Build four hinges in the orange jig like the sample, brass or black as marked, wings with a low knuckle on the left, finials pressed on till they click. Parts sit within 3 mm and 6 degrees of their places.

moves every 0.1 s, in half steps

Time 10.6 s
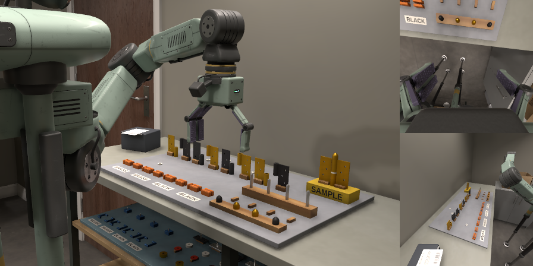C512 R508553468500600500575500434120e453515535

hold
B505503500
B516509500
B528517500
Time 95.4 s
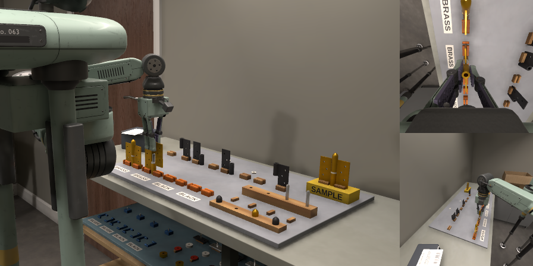C512 R463578573500600500574500568013e379535546

R500510500
R500510500
R500510500
R498510500
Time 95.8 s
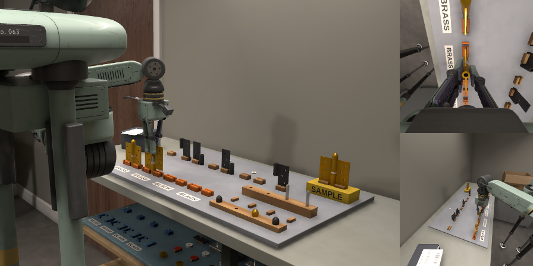C512 R463581573500600500574500568013e378536546

R498510500
R500510500
R500512502
R500512502
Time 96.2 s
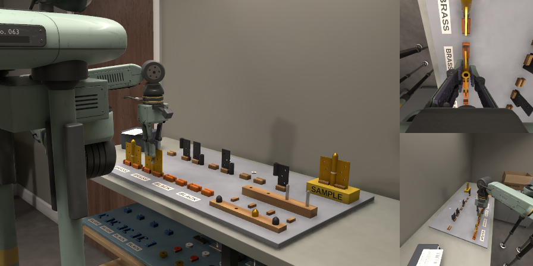C512 R463583573500600500574500568013e378537546

R500510500
R500510500
R500508500
hold
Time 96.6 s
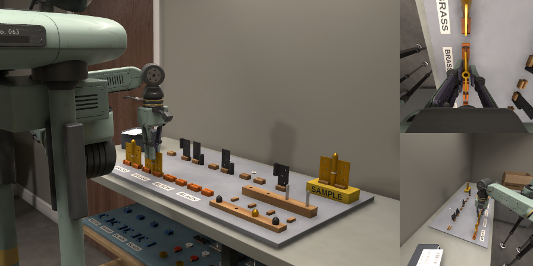C512 R463585573500600500574500568013e378538546

R500502500500500500513
hold
hold
hold
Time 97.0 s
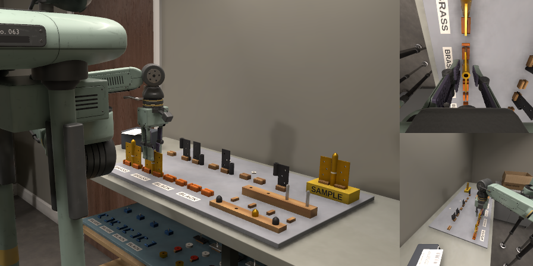C512 R463585573500600500574500567027e378538546

hold
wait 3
R500484500
R500468500
R500460500
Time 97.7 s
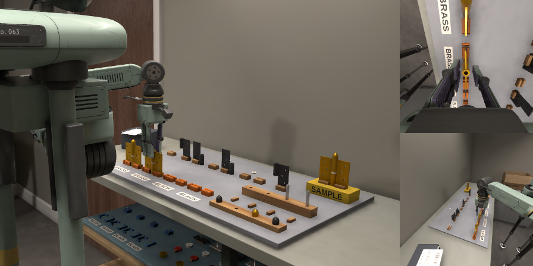C512 R463582573500600500574500568027e378537546

R502462498
R508472490
R516484478
R533494459
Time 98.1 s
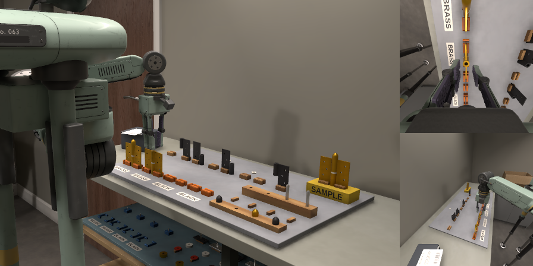C512 R465575571500600500574500568027e380533546

R547498441
R555502427e536472513
R558506423e542470515
R560508423e548474519
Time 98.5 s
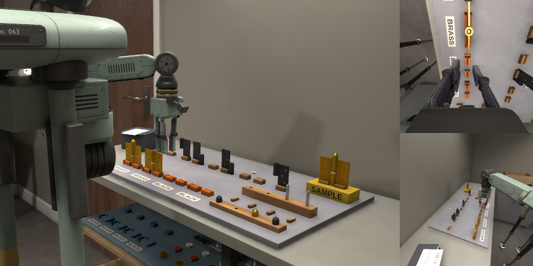C512 R476576556500600501574500568027e387528549

R562508421e557494531
R560510423e565508537
R560512421e573504535
R560510421e583512538
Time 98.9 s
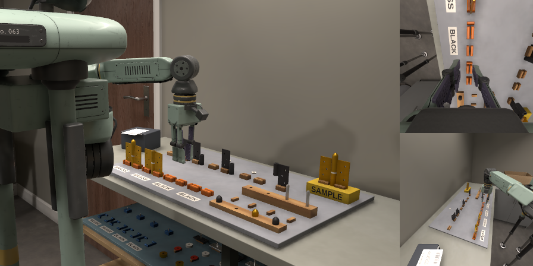C512 R490578539500600501574500568027e402527556

R562510421e589506532
R560512423e596506526
R560512421e604510522
R560512421e604506514
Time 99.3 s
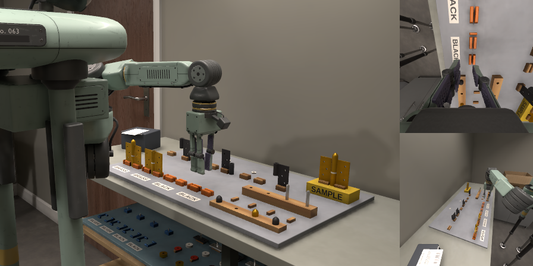C512 R503580522500600501574500568027e423528562

R562512421e612512508
R560510423e608508500
R560512423e604494486
R560512423e604504482
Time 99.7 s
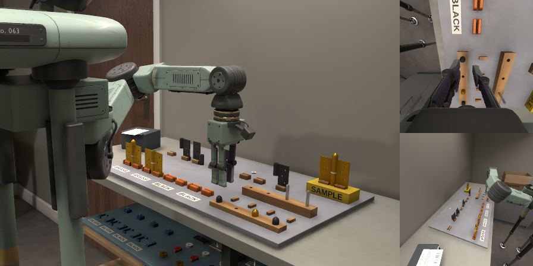C512 R516583505500600501574500568027e447528562

R562514421e612522478
R557516427e597512472
R551516435e579500468
R537518449
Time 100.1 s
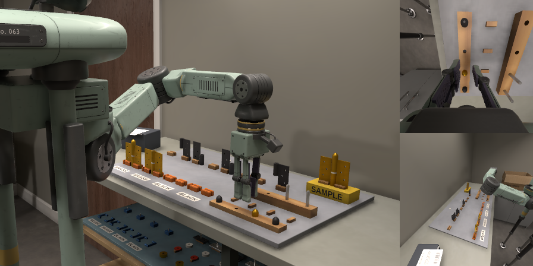C512 R529586488500600501574500568027e470530556

R523520470
R510524488
R502528498
R500526500
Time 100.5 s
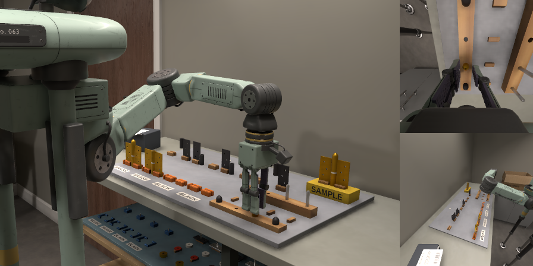C512 R532592484500600500574500568027e475532554

R500522500
R500512500
hold
hold
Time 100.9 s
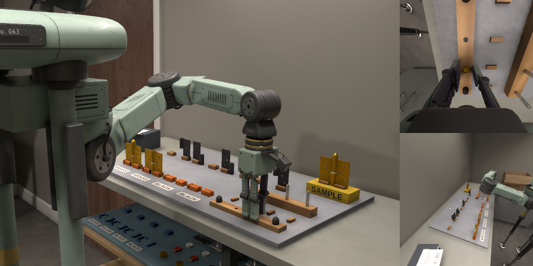C512 R532595484500600500574500568027e475533554

hold
hold
R498500500
R498500500500500500473
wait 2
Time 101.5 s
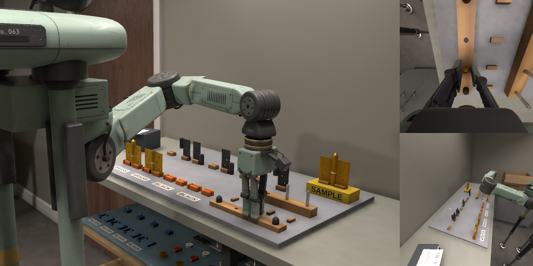C512 R532595484500600500574500568016e475533554

hold
hold
hold
hold
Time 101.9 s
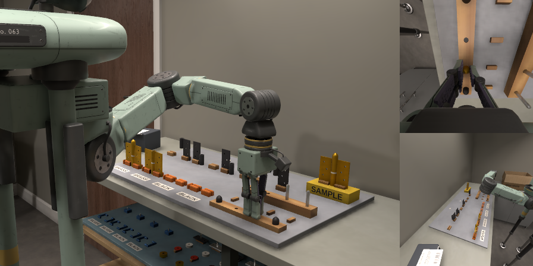C512 R532595484500600500574500568014e475533554

hold
R500498502
R500480500
R500460502
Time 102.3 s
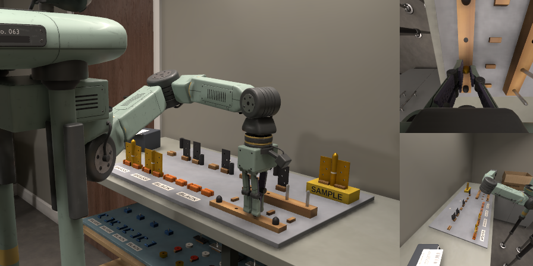C512 R532592485500600500574500567013e474532554

R500458512
R499466530
R497476556
R492480580
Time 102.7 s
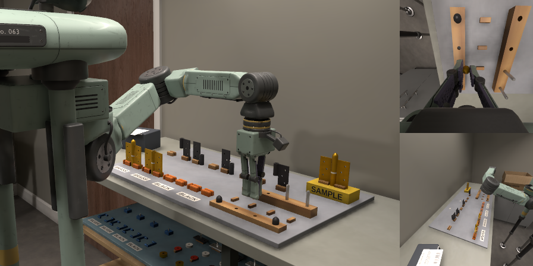C512 R531585493500600500574500567013e469530556

R482484594
R474486598
R466488595
R460488591
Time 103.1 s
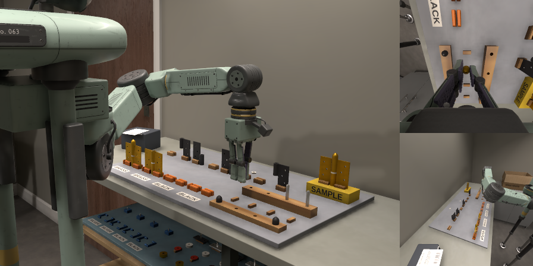C512 R525582515501600500574500568013e452534563

R452488591
R446490587
R440490583
R436490581e404490496
